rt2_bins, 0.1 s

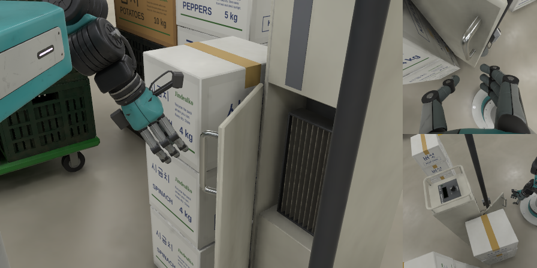R 232 336 628, 49 18 -85, 36 -93 1, 35, tips 0 -26 122, 19 24 123, 0 24 123, -19 24 124. Camera 379 -306 989, -12 88 -46, 99 14 1

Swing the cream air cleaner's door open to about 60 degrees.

0 123 126 132 128 130 129 134 128 128 128 128 128 128 128 128 128 128 128 128
